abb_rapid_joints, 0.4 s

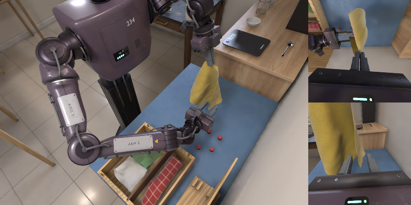R joints 54 25 -92 84 -11 30 47, 430 165 197, -10 98 -18, 99 10 0, 38. L joints 139 59 -109 145 -84 13 173, 369 207 391, 34 3 -94, 0 100 4, 2. Torso joints 820. Base. Camera 651 -292 901, -48 34 -80, 69 72 -10
T_ROB_R: MoveAbsJ [54.4,25.0,-92.0,83.6,-11.4,29.5,47.1], vmax, fine, tool0;
T_ROB_R: g_MoveTo 38.0;
T_ROB_L: MoveAbsJ [138.9,59.1,-109.0,144.7,-83.7,13.4,172.9], vmax, fine, tool0;
T_ROB_L: g_MoveTo 2.1;
Set_torso [820.3];
Set_base [0.0,0.0,0.0];

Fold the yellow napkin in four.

T_ROB_R: MoveAbsJ [54.3,25.2,-92.0,83.7,-11.3,29.5,47.0], vmax, fine, tool0;
T_ROB_R: g_MoveTo 0.0;
T_ROB_L: g_MoveTo 3.6;
